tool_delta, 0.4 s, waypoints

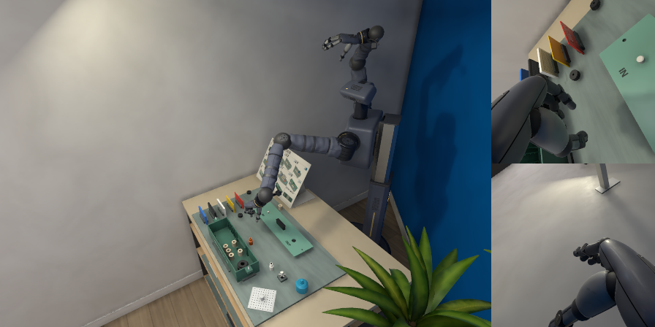R 424 393 1631, -62 73 28, -78 -60 -16, 96, tips 15 -12 123, 21 106 124, 4 106 125, -13 107 122, -28 104 102. L -61 1114 1207, -12 98 -15, 56 -5 -83, 23, tips 15 -21 124, 15 -73 125, 6 -43 73, -10 -40 65, -22 -40 58. Base. Camera 1219, -5 53 84, 100 10 0

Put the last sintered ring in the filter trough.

R500500500500500500500 L651472495505515509499t500500500i500501500m500500501r500500501l501501502 B500500500
